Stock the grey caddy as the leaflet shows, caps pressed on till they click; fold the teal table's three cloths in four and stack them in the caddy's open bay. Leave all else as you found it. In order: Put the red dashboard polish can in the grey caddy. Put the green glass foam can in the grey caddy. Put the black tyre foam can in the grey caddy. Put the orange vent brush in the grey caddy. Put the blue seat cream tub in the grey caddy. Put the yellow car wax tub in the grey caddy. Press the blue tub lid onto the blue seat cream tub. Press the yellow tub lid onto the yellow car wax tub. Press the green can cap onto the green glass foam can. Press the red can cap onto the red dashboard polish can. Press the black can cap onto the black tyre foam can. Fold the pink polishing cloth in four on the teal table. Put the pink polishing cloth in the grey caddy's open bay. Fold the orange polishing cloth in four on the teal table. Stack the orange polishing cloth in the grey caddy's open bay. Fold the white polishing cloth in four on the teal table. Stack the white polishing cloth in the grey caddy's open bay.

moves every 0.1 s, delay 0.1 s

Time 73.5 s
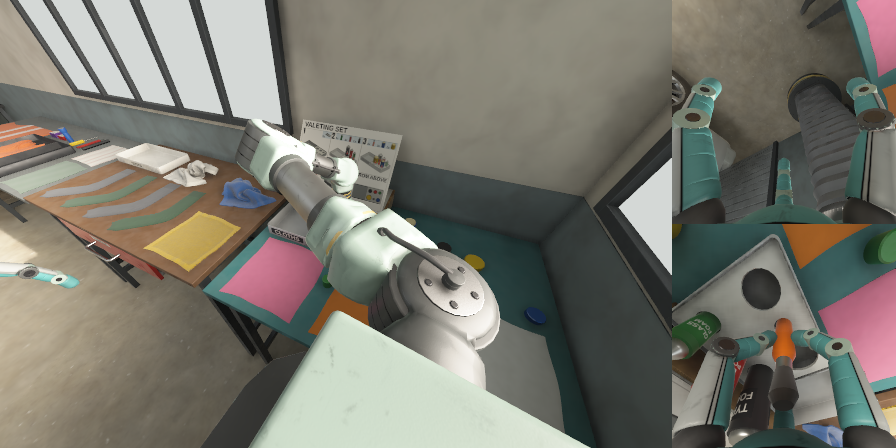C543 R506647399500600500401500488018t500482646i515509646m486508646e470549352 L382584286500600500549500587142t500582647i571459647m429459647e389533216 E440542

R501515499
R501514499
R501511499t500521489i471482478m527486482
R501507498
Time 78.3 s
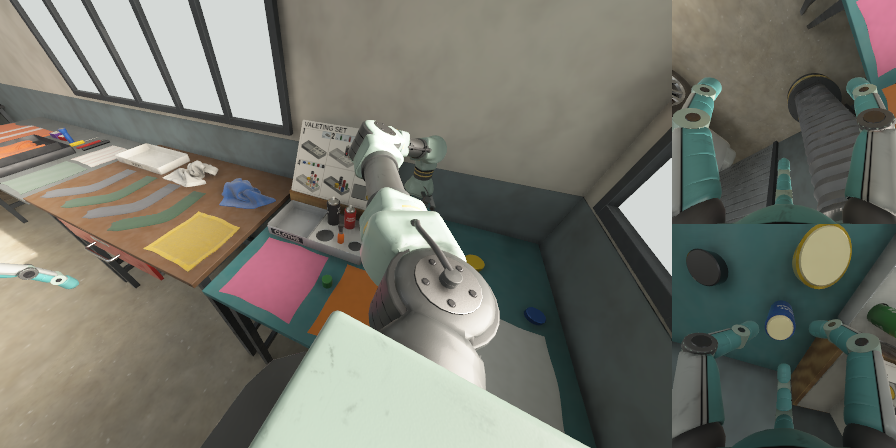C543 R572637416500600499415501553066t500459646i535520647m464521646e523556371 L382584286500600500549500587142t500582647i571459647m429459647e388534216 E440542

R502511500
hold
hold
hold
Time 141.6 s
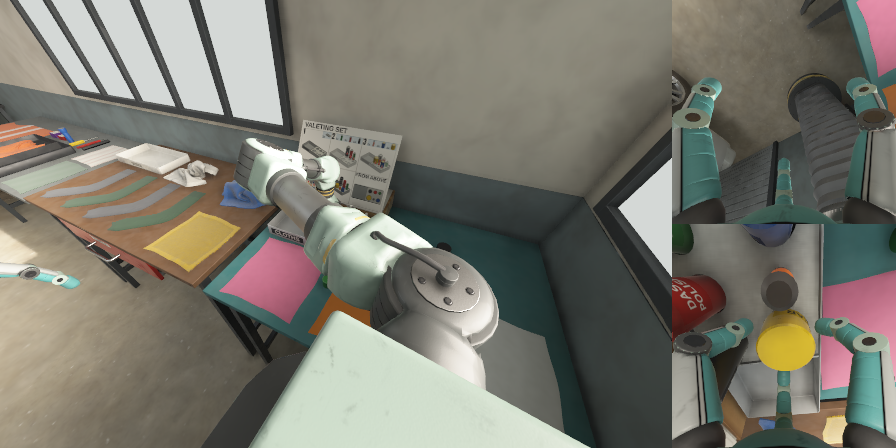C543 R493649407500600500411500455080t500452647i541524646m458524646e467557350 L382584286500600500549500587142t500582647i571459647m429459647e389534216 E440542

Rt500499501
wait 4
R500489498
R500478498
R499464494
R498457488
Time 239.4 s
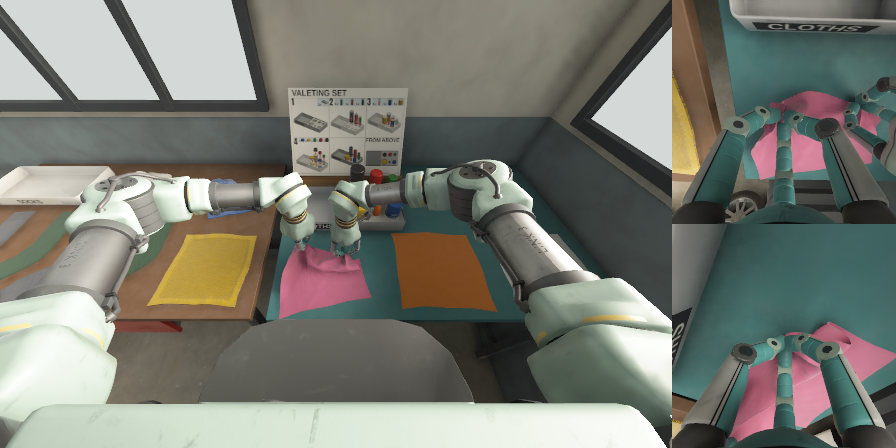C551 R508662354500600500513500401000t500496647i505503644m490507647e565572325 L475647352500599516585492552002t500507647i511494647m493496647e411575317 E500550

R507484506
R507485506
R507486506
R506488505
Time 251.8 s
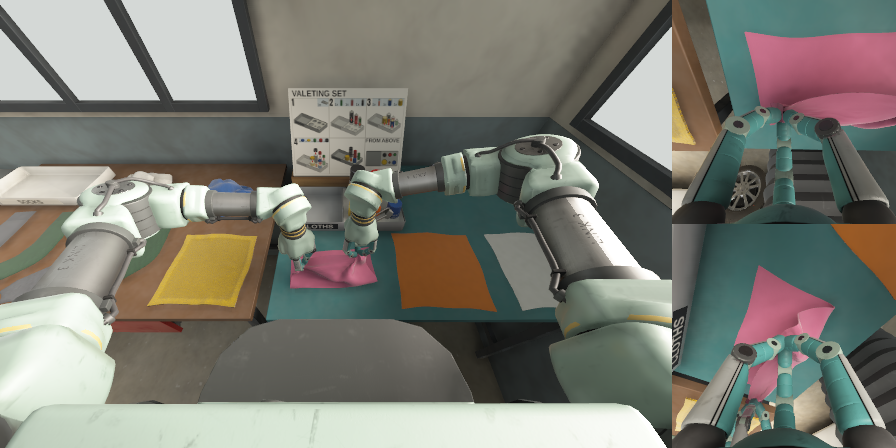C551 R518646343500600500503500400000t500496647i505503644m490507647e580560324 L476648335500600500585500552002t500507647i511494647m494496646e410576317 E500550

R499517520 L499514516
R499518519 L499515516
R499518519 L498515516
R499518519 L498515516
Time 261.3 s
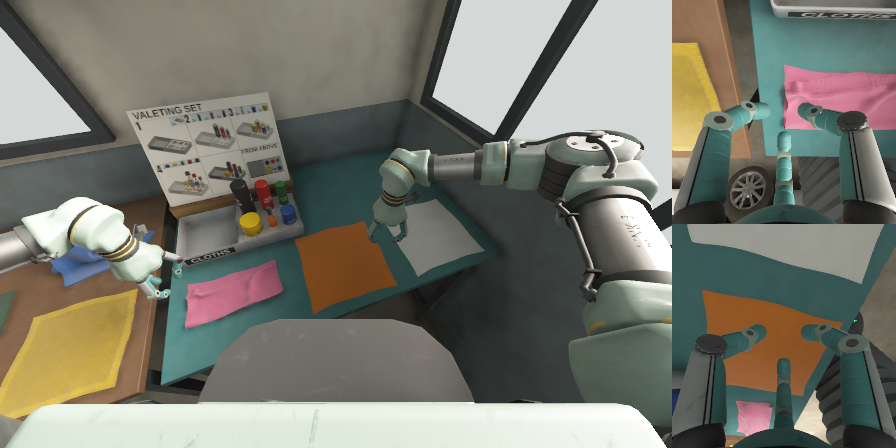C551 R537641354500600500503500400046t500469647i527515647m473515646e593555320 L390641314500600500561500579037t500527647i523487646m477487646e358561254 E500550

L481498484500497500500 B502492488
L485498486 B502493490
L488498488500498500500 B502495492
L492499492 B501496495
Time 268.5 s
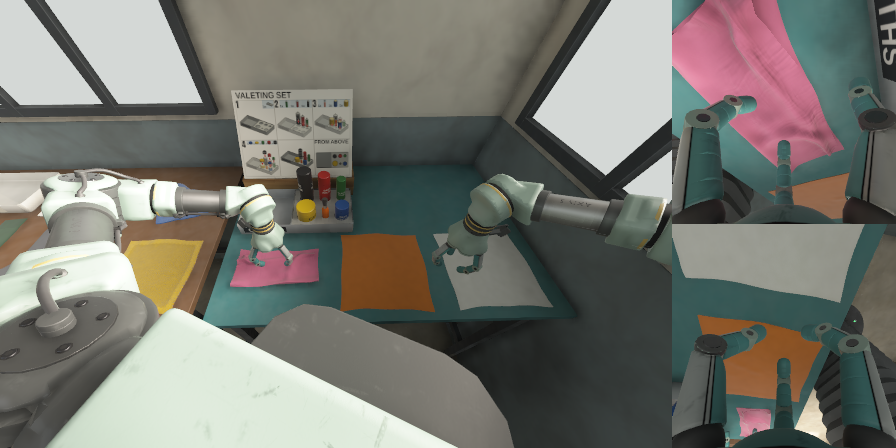C551 R580641332500600500465500406046t500469647i527515647m473515646e619555279 L453658346500600500496500600097t500584646i537478646m463479647e391575321 E522550

hold
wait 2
L501500499
L501502499
L501505500
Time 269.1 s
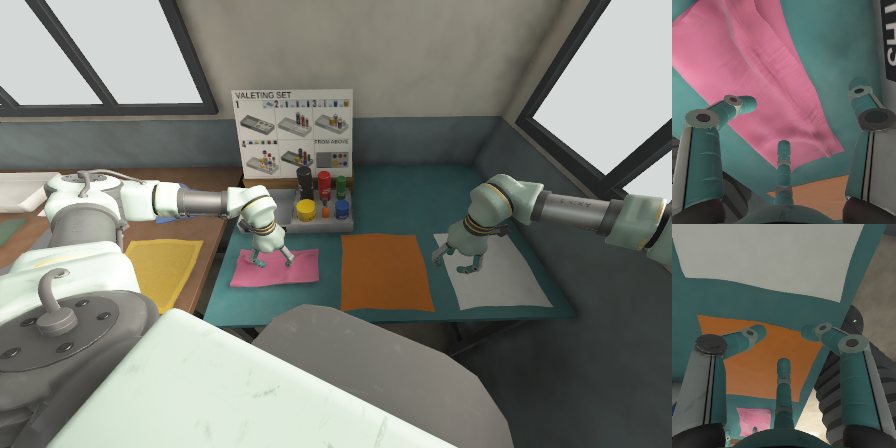C551 R581641332500600500465500406046t500469647i527515647m473515646e619556279 L453659346500600500495500600097t500584646i537478646m463479647e392575321 E522550

L500507500
L500508500
L500508499
L501507499
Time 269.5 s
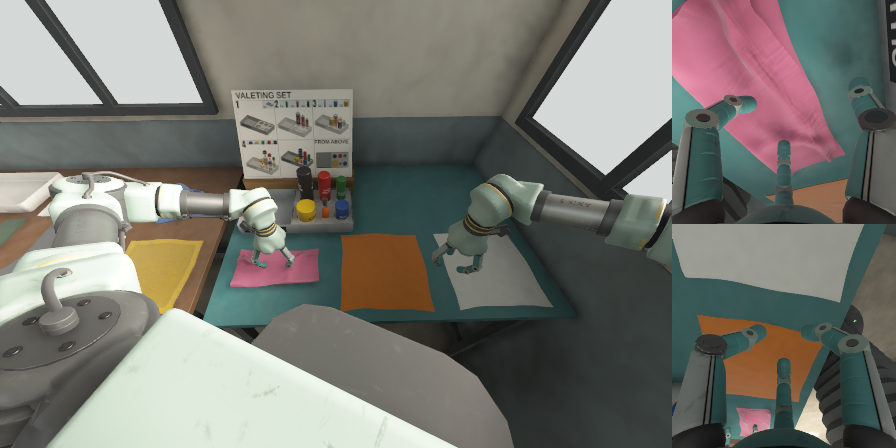C551 R581641332500600500465500406046t500469647i527515647m473515646e619556279 L453661346500600500495500600097t500584646i537478646m463479647e393576322 E522550

L501506499
L501504500
L500503499
L500501499
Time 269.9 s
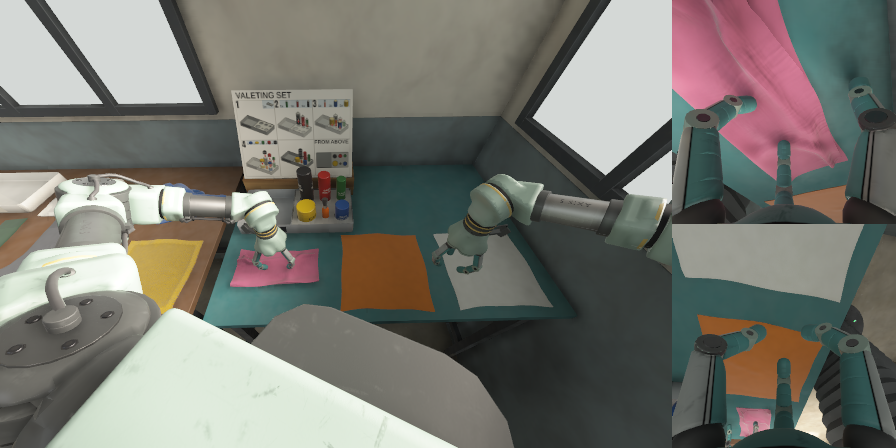C551 R581641332500600500465500406046t500469647i527515647m473515646e619555279 L454664346500600500495500600097t500584646i537478646m463479647e393578322 E522550

hold
hold
Li492505500m508505500
hold
Lm507504500
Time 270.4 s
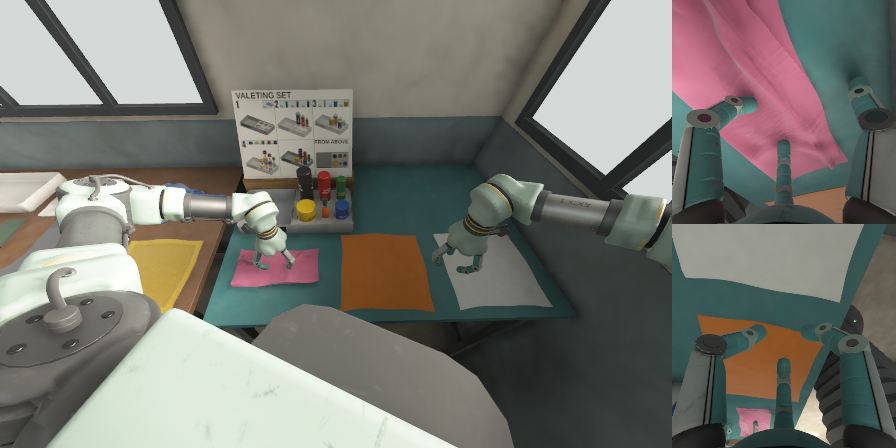C551 R581641332500600500465500406046t500469647i527515647m473515646e619556279 L454664346500600499495501600093t500584646i534480646m466480647e393578322 E522550

hold
hold
Lt500501500
hold
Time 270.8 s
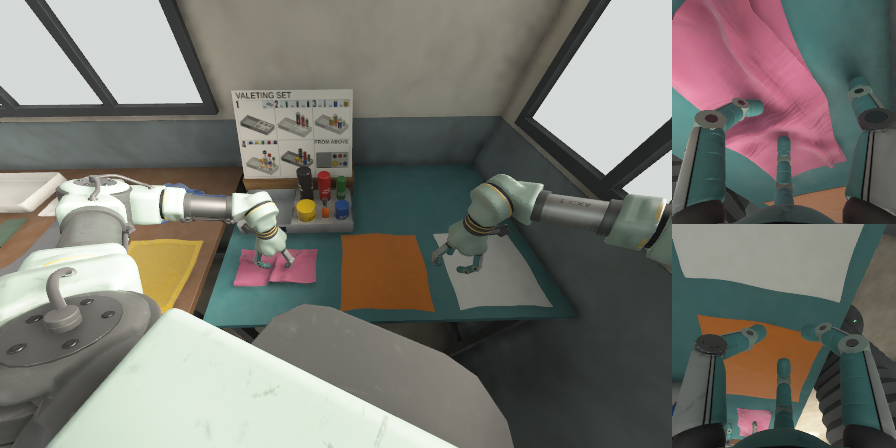C551 R581641332500600500465500406046t500469647i527515647m473515646e619556279 L454664346500600499495501600087t500585646i530483646m470483647e393578322 E522550

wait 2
Li492505500m508505500
Li492504501
Li492504500m508505500
Li495503500m505503500
hold
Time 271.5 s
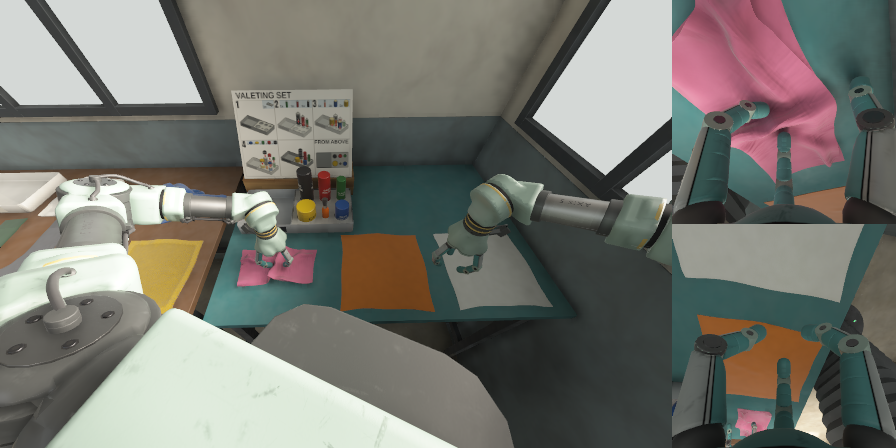C551 R581641332500600500465500406046t500469647i527515647m473515646e619556279 L454664346500600499495501600076t500585646i523487647m477487647e393578322 E522550

Li498501500
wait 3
Li494504501m506504501
hold
Li493504500m507504500
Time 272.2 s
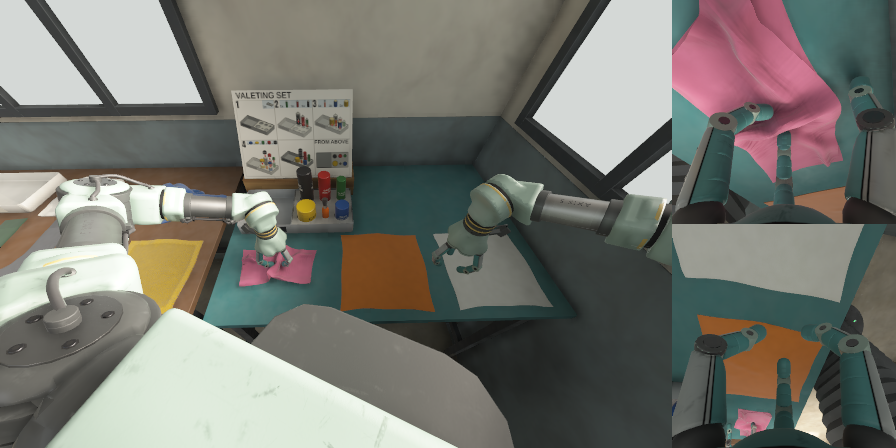C551 R581641332500600500465500406046t500469647i527515647m473515646e619556279 L454664346500600500495500600071t500585646i520489646m480489646e393578322 E522550

hold
hold
hold
Lm501500500
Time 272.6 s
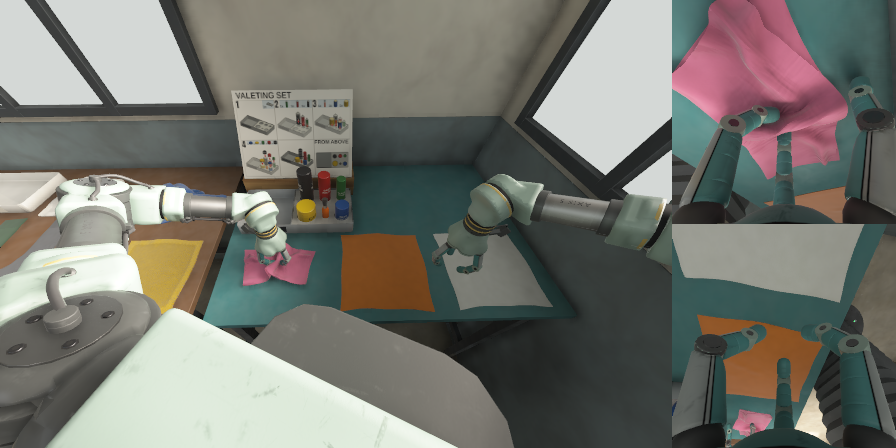C551 R581641332500600500465500406046t500469647i527515647m473515646e619556279 L454664346500600500495500600060t500585646i513493647m488493647e393578322 E522550

hold
hold
Li489506495m511506495
hold
Li490505496m510505496
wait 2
Li492502496
hold
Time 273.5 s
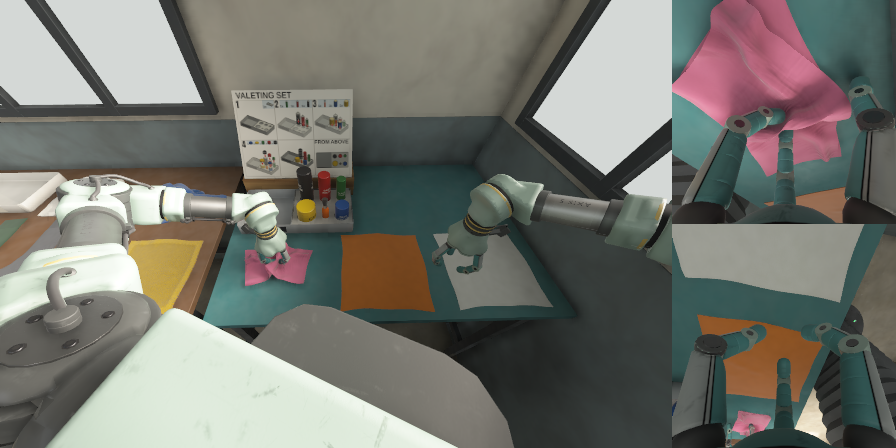C551 R581641332500600500465500406046t500469647i527515647m473515646e619555279 L454664346500600500495500600052t500585646i509498645m492498645e393578322 E522550

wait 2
L500495499
L500491499
L501485499
L501480499
L501477499
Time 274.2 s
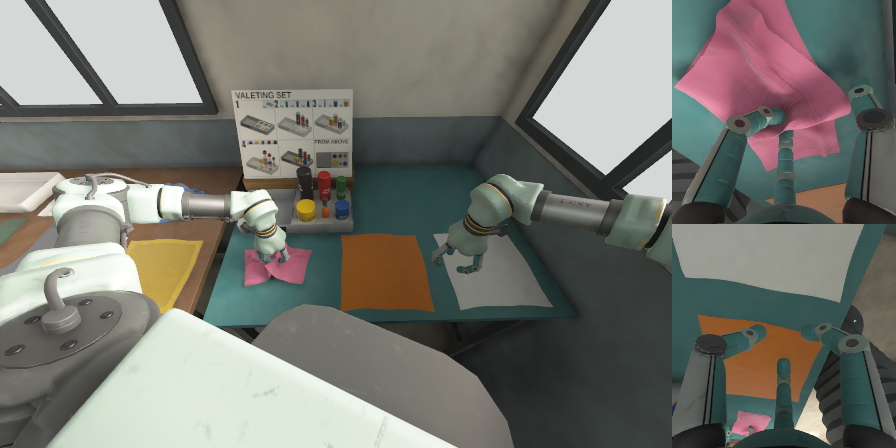C551 R581641332500600500465500406046t500469647i527515647m473515646e619555279 L454662346500600500495500600052t500585646i509498645m492498645e393577322 E522550

L500476499
L500477499
L500477499
L501479499
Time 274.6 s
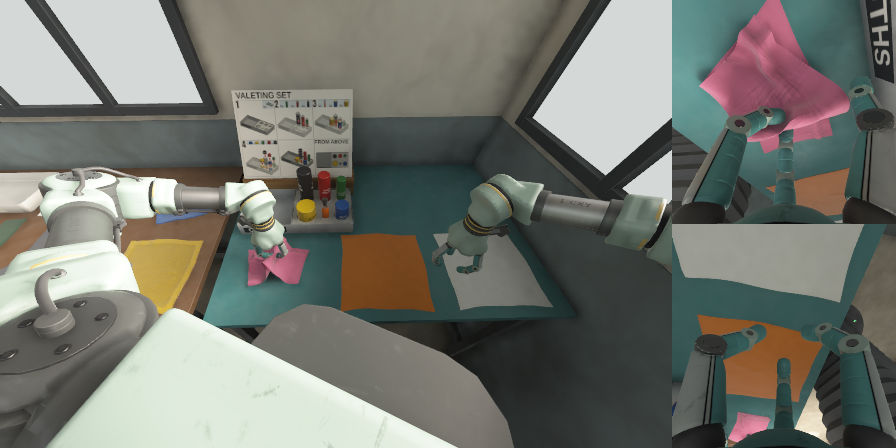C551 R581641332500600500465500406046t500469647i527515647m473515646e619555279 L453655346500600500495500600052t500585646i509498645m492498645e392574321 E522550

L501480499
L501485499
L501488499
hold
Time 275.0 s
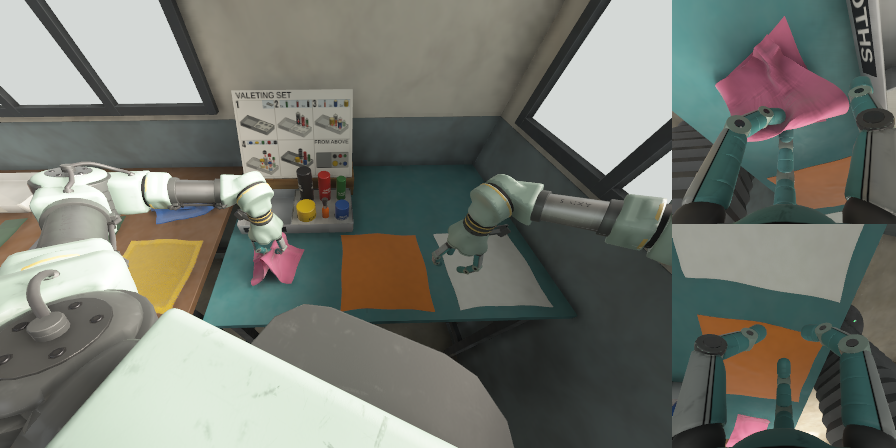C551 R581641332500600500465500406046t500469647i527515647m473515646e619555279 L454649346500600500495500600052t500585646i509498645m492498645e391571321 E522550

hold
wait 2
L500493499
L499487499
L499478499
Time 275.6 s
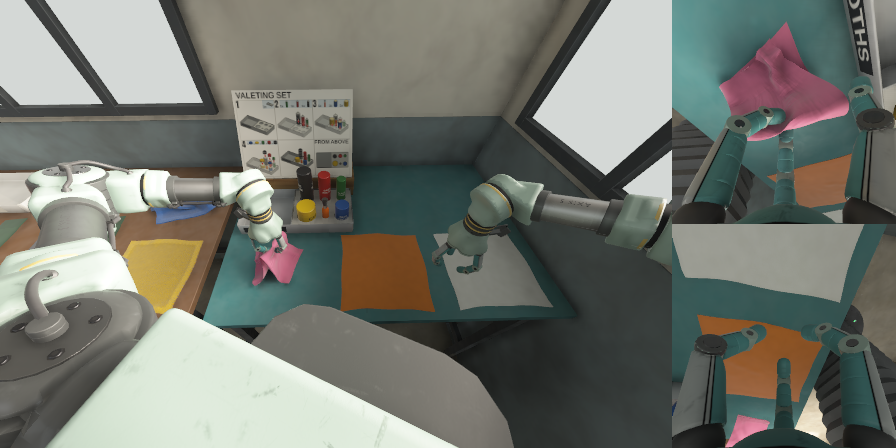C551 R581641332500600500465500406046t500469647i527515647m473515646e619555279 L454648346500600499495500600052t500585646i509498645m492498645e390571321 E522550

L498473500
L497469501
L494469502
L490471504
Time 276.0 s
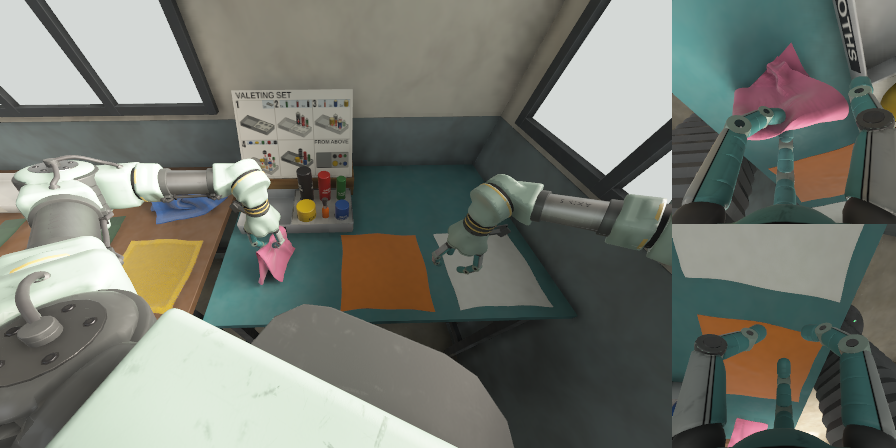C551 R581641332500600500465500406046t500469647i527515647m473515646e619555279 L453641347500600500495500600052t500585646i509498645m492498645e389568320 E522550

L486473507
L482477509
L479480511
L477484511
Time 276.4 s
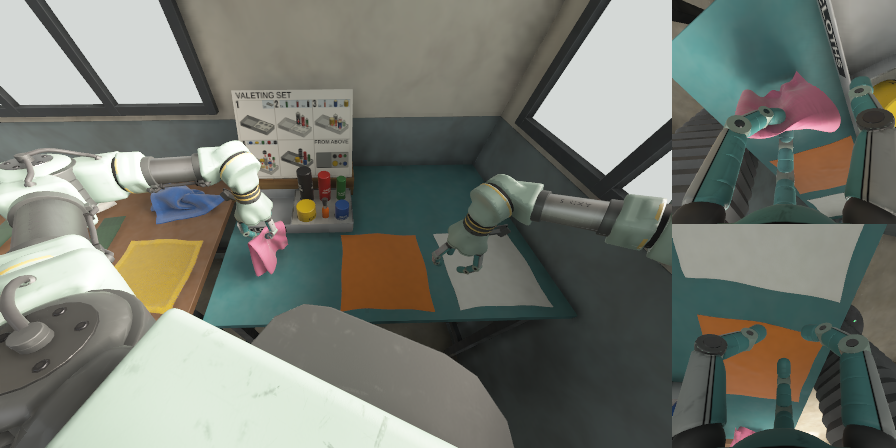C551 R581641332500600500465500406046t500469647i527515647m473515646e619555279 L449632349500600500495500600052t500585646i509498645m492498645e386564318 E522550

L476485512
L475486512
L475486512
L477487511
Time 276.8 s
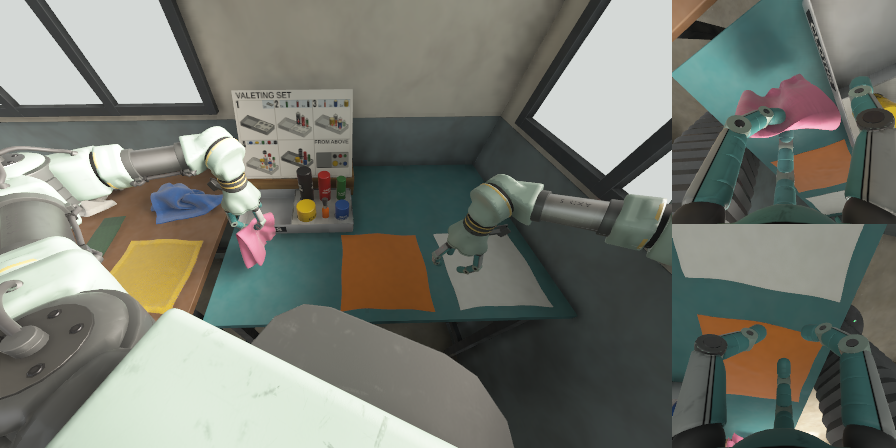C551 R581641332500600500465500406046t500469647i527515647m473515646e620556279 L441628353500600500495500600052t500585646i509498645m492498645e383561314 E522550

L480488510
L486490507
L490493505
L495495502
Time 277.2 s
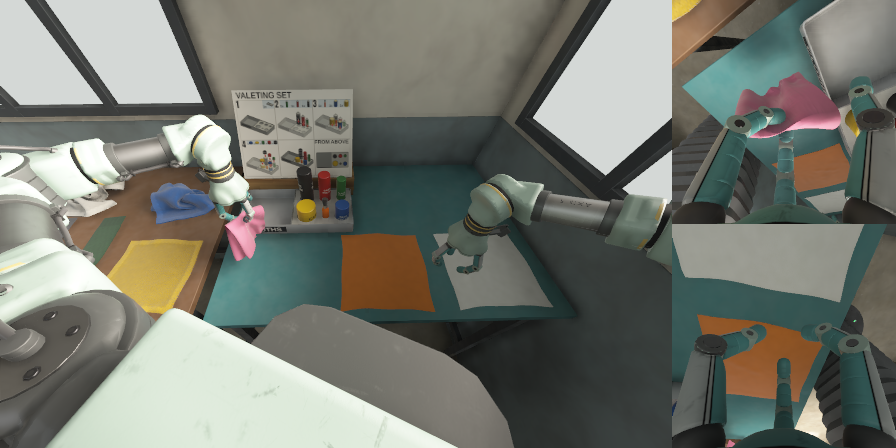C551 R581641332500600500465500406046t500469647i527515647m473515646e620556279 L435624357500600499495501600052t500585646i509498645m492498645e380560311 E522550

hold
hold
hold
hold
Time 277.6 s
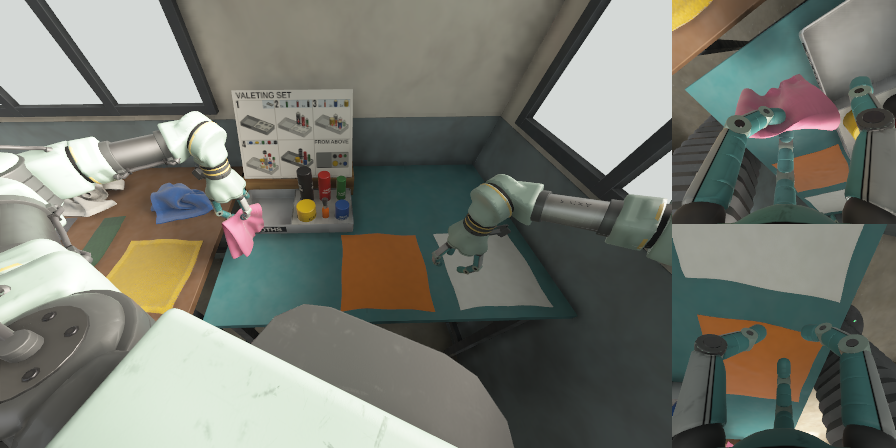C551 R581641332500600500465500406046t500469647i527515647m473515646e620556279 L433623358500600499495501600052t500585646i509498645m492498645e380559311 E522550

hold
hold
hold
hold
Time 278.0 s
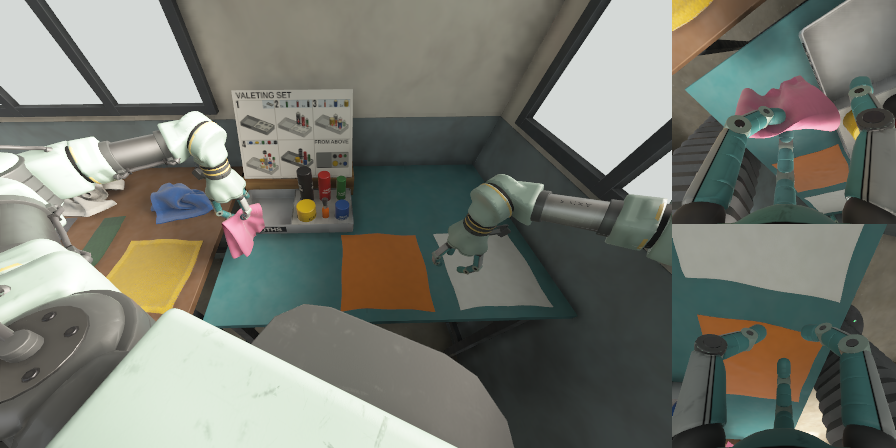C551 R581641332500600500465500406046t500469647i527515647m473515646e620556279 L433623358500600500495500600052t500585646i509498645m492498645e380559311 E522550

hold
hold
hold
L499499499
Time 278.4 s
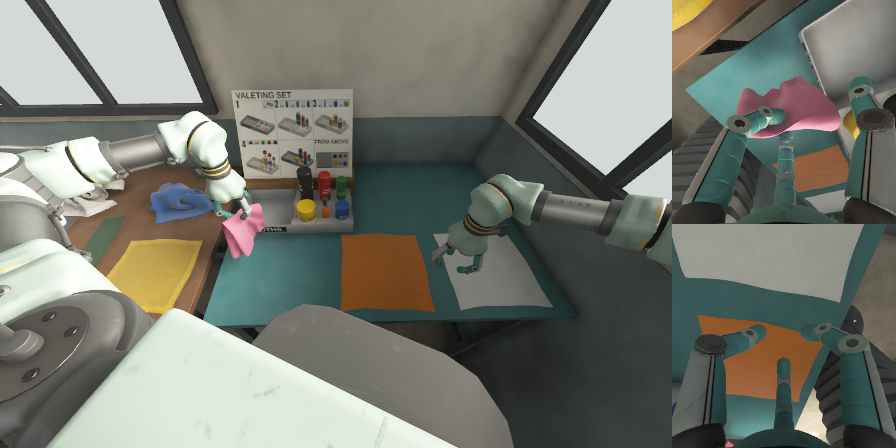C551 R581641332500600500465500406046t500469647i527515647m473515646e620556279 L433623358500600500495500600052t500585646i509498645m492498645e380559311 E522550

L496499502500499500500
L491499506500498500500
L485498511500496500500
L480498515500495500500
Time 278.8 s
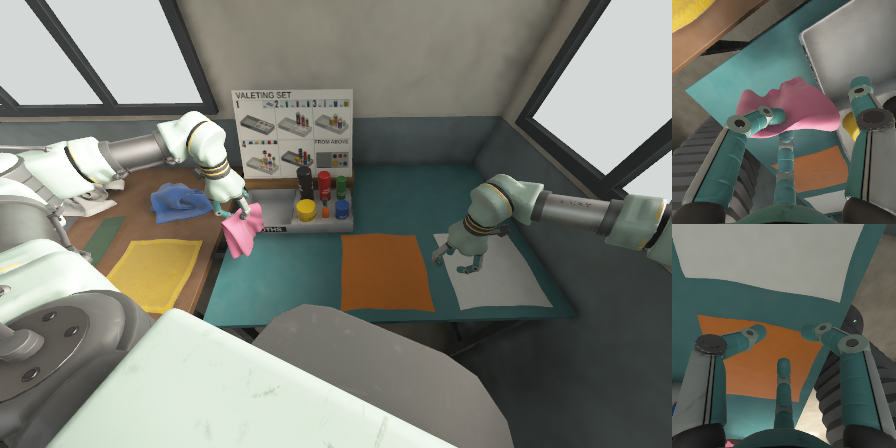C551 R581641332500600500465500406046t500469647i527515647m473515646e620556279 L432623359500600499494501600052t500585646i509498645m492498645e380559311 E522550

L477498518501495500500
L475498519501495500500
L475498519501495501500
L475498518500494501500
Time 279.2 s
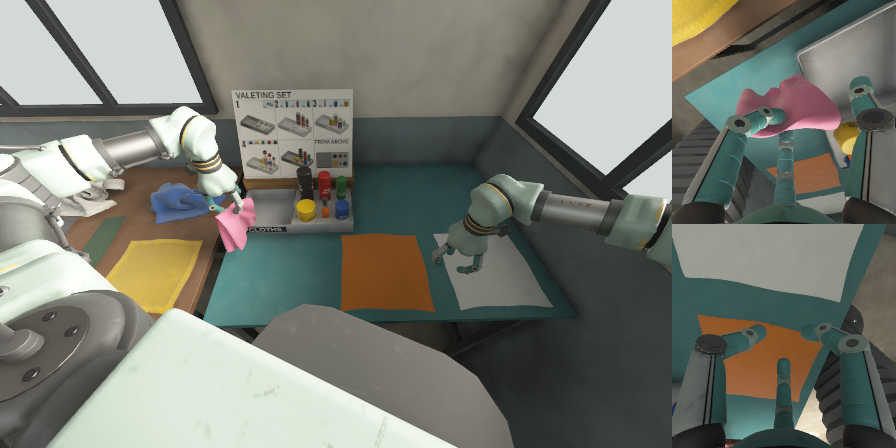C551 R581641332500600500465500406046t500469647i527515647m473515646e620556279 L425623364500600500489500599052t500585646i509498645m492498645e379559310 E522550

L475498518500495501500
L476498519500494500500
L477499520501494500500
L478499521501494500500e507497511
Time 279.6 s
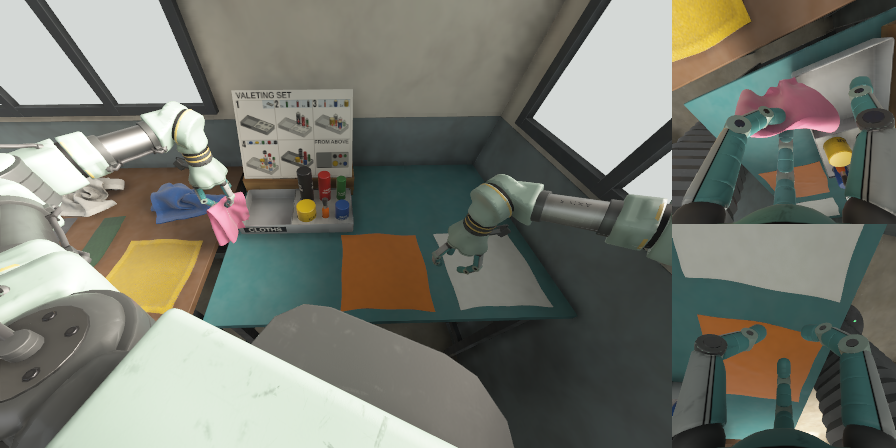C551 R581641332500600500465500406046t500469647i527515647m473515646e620556279 L416623371500600499483501599052t500585646i509498645m492498645e380559310 E522550

L481501523500494500500e511498514
L483501525500494500500
L487502527500495501500
L490503529501495501500
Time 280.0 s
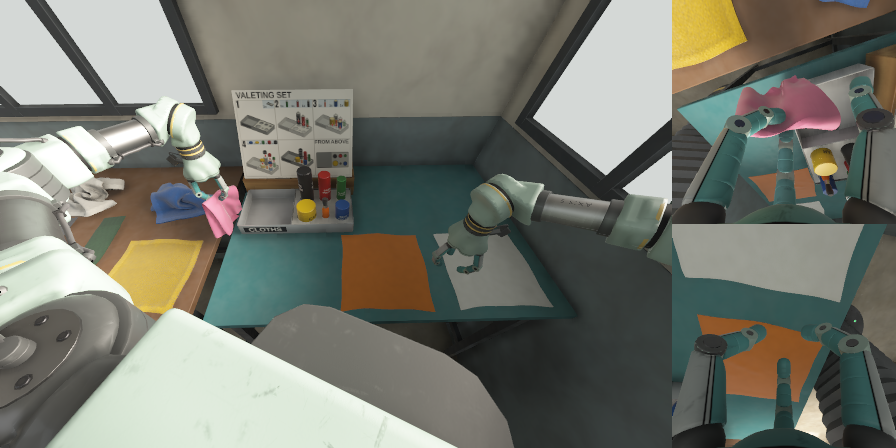C551 R581641332500600500465500406046t500469647i527515647m473515646e620555279 L410624379500600499476501597052t500585646i509498645m492498645e382559314 E522550

L492504529501495501500
L493505529501494500500
L495507527500494500500
L498511524500495500500
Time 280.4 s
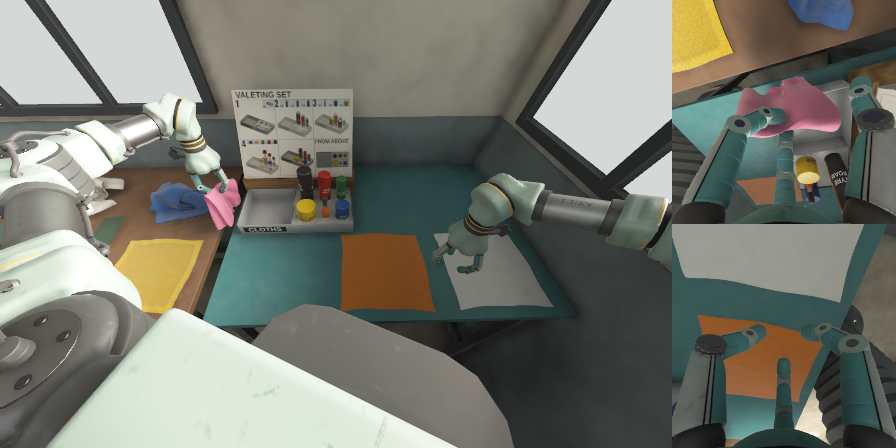C551 R581641332500600500465500406046t500469647i527515647m473515646e620555279 L406625388500600500470500596052t500585646i509498645m492498645e388559320 E522550

L505516518
L512519511
L520517506
L526513502
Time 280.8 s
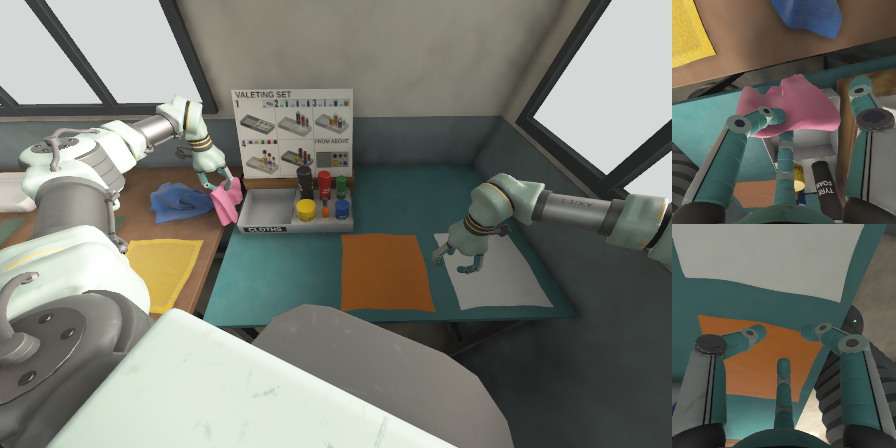C551 R581641332500600500465500406046t500469647i527515647m473515646e620555278 L407630396500600499466501594052t500585646i509498645m492498645e395562326 E522550

L530508501
L532506499
L532505500
L532506500
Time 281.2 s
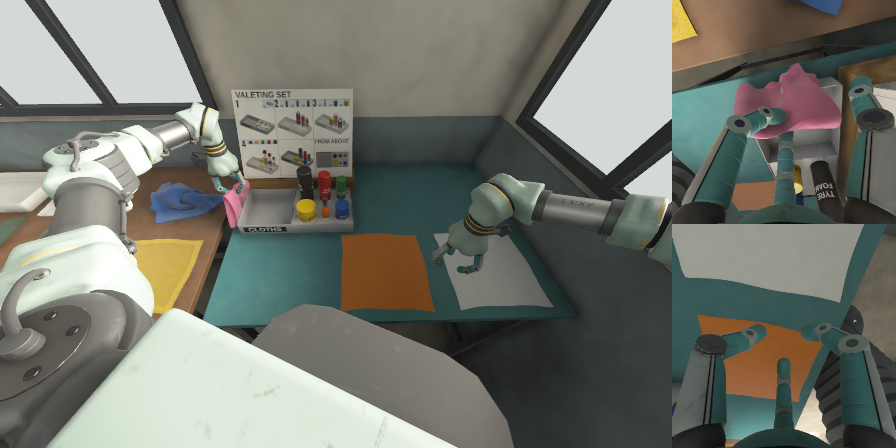C551 R581641332500600500465500406046t500469647i527515647m473515646e620555278 L415635397500600499466501594052t500585646i509498645m492498645e399564329 E522550

L530509500
L529512499
L526513499
L522512499
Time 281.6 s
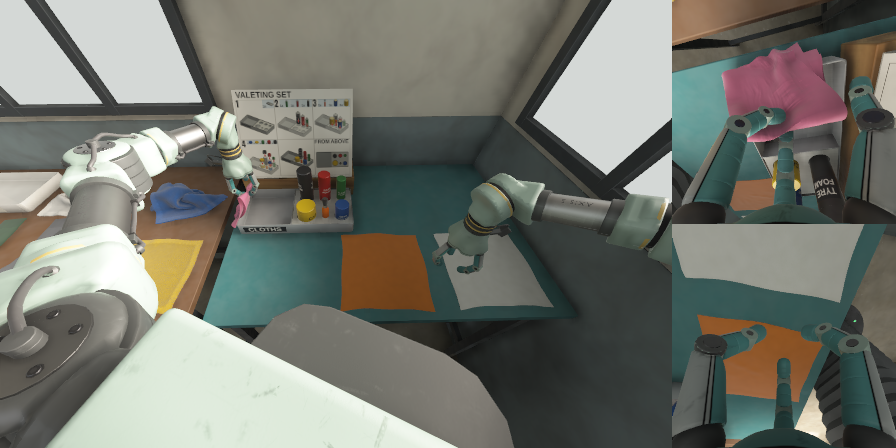C551 R581641332500600500465500406046t500469647i527515647m473515646e620555279 L424637397500600499466500594052t500585646i509498645m492498645e402566331 E522550

L517509499
L512507498
hold
hold
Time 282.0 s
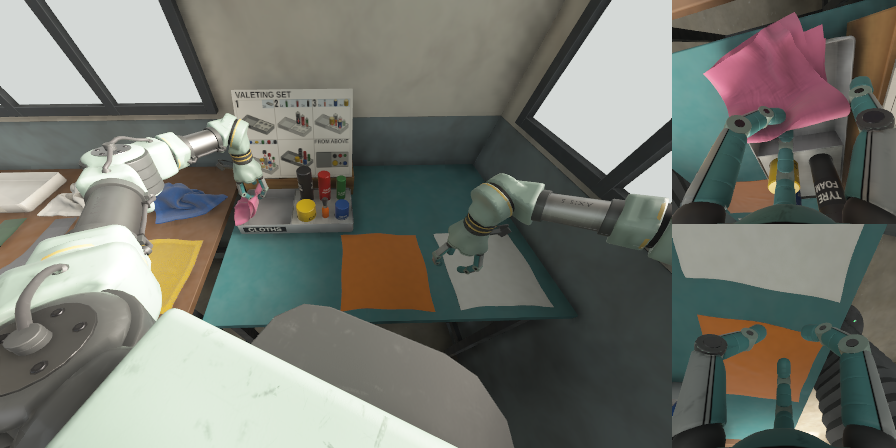C551 R581641332500600500465500406046t500469647i527515647m473515646e620555278 L431642397500600499466501594052t500585646i509498645m492498645e405568333 E522550

hold
hold
hold
hold
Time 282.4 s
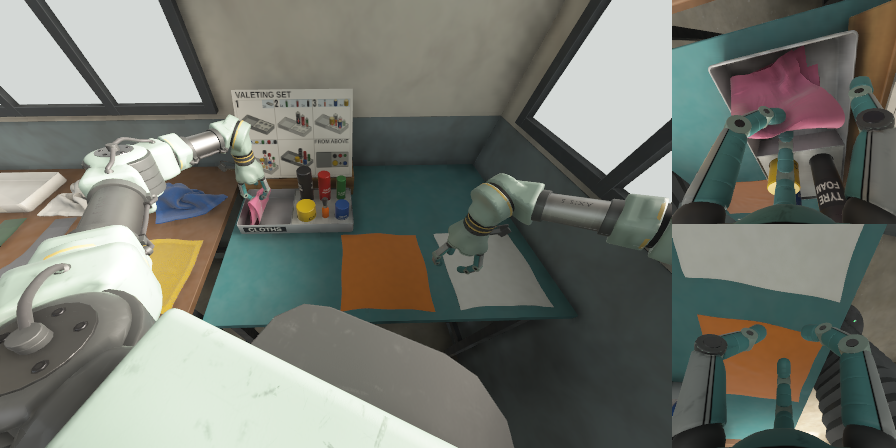C551 R581641332500600500465500406046t500469647i527515647m473515646e620555279 L432642397500600499466501594052t500585646i509498645m492498645e406569333 E522550

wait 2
L504501499
L508505499
L513510499
L517513499
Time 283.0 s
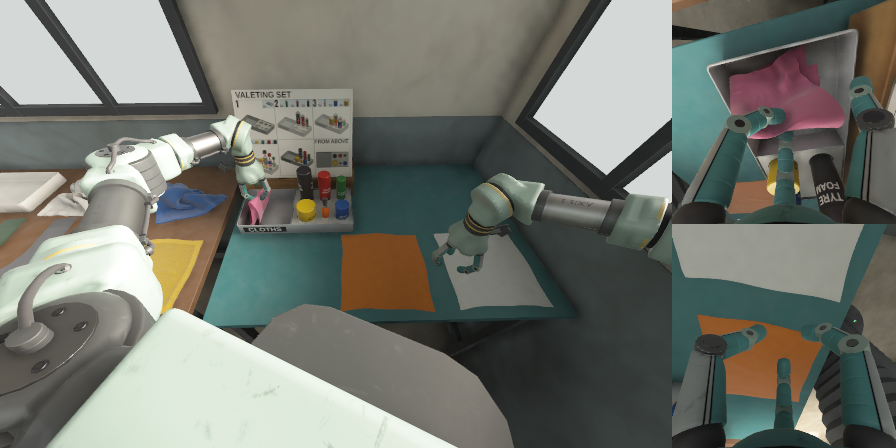C551 R581641332500600500465500406046t500469647i527515647m473515646e620555279 L433643398500600499466501594052t500585646i509498645m492498645e406569333 E522550

L519516499
L520517499
L518517499
L518518499
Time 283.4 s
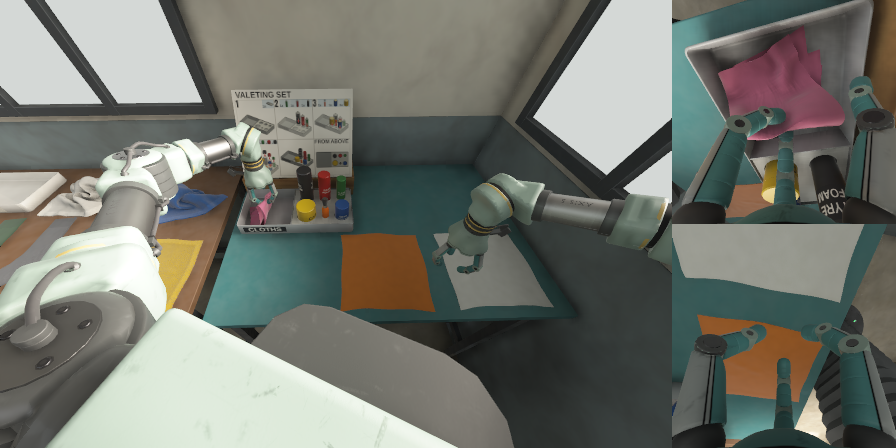C551 R581641332500600500465500406046t500469647i527515647m473515646e620555278 L438648398500600499466501594052t500585646i509498645m492498645e410572335 E522550

L516519499
L516519499
L513518498
L512516498
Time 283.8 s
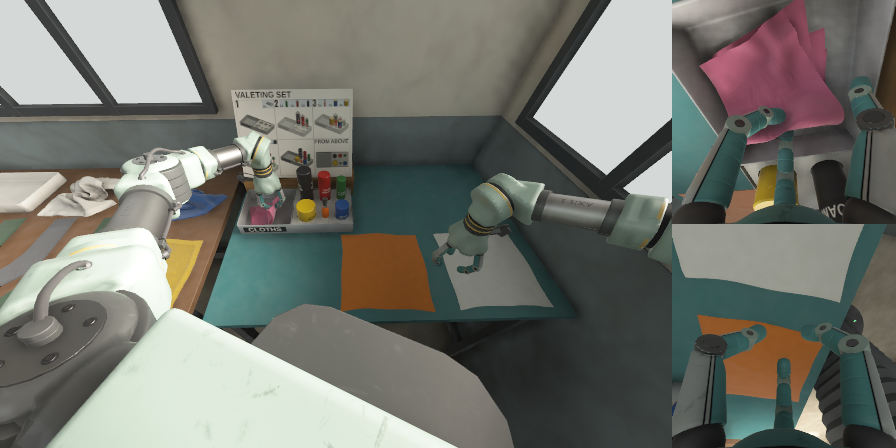C551 R580641332500600500465500406046t500469647i527515647m473515646e619555278 L443655398500600499466501594052t500585646i509498645m492498645e415576336 E522550

L509512499
L507508499
L504504499
hold
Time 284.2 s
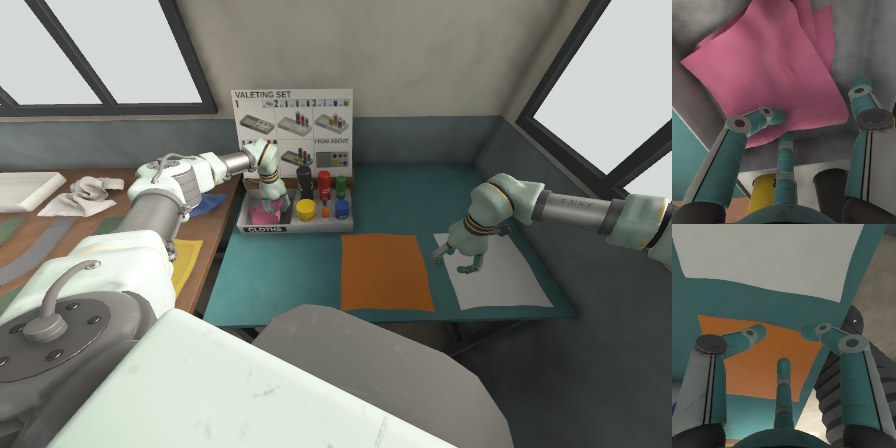C551 R580641332500600500465500406046t500469647i527515647m473515646e619555278 L447660398500600499466501594052t500585646i509498645m492498645e418579337 E522550

L501499498
hold
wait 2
Li506493502m494493501
Lm495494500
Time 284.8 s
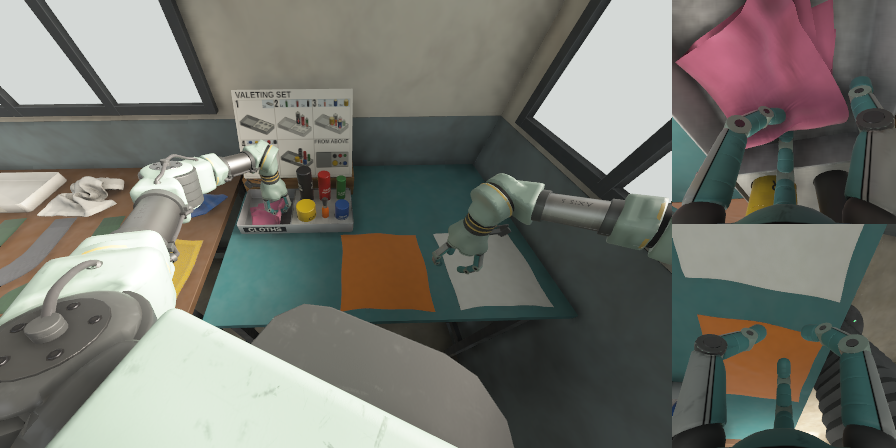C551 R580641332500600500465500406046t500469647i527515647m473515646e619555279 L447661398500600499466501594052t500585646i509499645m492498645e418580337 E522550

Lm494495500
L500498498m492495501
Lm491495501
hold
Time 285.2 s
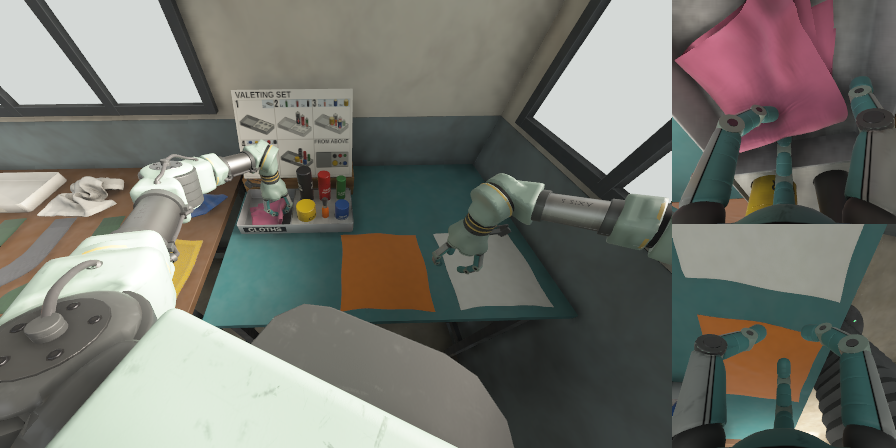C551 R580641332500600500465500406046t500469647i527515647m473515646e619555279 L447661398500600499466501594063t500585646i514492647m485492646e418580337 E522550

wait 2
Lm499499501
Lm498498501
hold
Lm498498501
Lm499498501
hold
L501496498m500499500
L501493498m500501499
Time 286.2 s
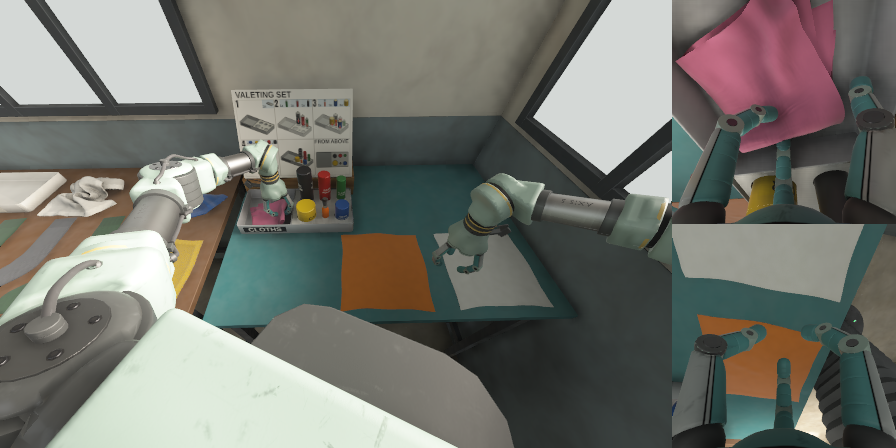C551 R580641332500600500465500406046t500469647i527515647m473515646e620555278 L447661398500600499466501594069t500585646i515492647m478486647e418580337 E522550

L501487498m501502498
L501482498m500503499
L501478498m500501500
L500477497
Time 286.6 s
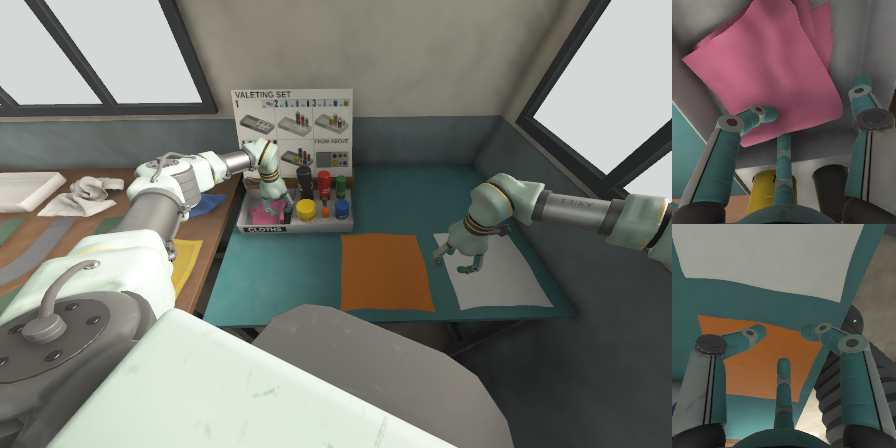C551 R580641332500600500465500406046t500469647i527515647m473515646e619555278 L447658398500600499466501594068t500585646i515492647m479488646e417578337 E522550

L499477496
L499477496
L498478495m500499500
L498477495
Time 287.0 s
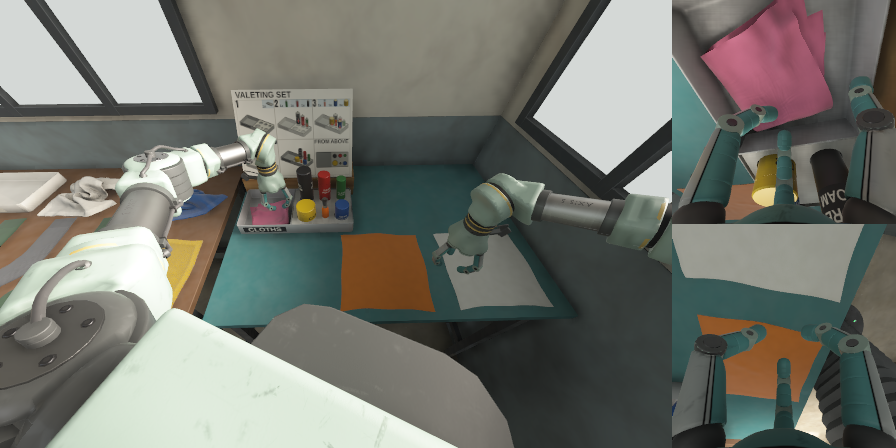C551 R580641332500600500465500406046t500469647i527515647m473515646e619555278 L447651398500600499466500594068t500585646i515492647m479488646e415574337 E522550

L498478494
L498480495
L499484495
L499488496
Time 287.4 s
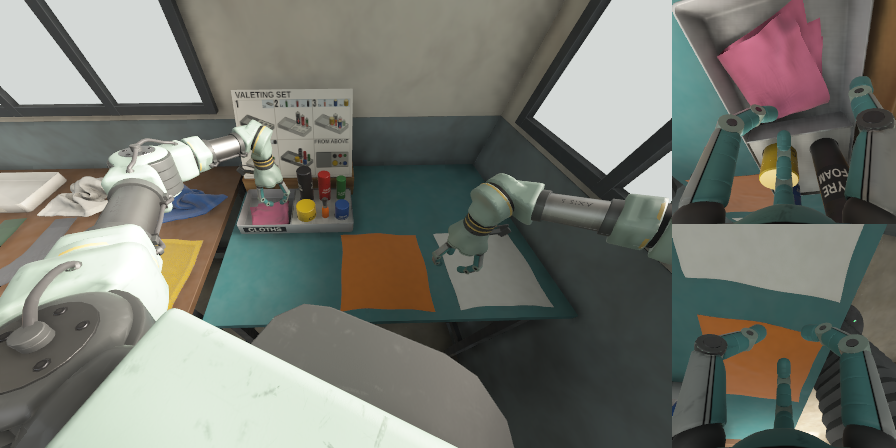C551 R580641332500600500465500406046t500469647i527515647m473515646e619555279 L446645397500600500466500594069t500585646i515492647m479488646e412571336 E522550

L499491497
hold
hold
hold
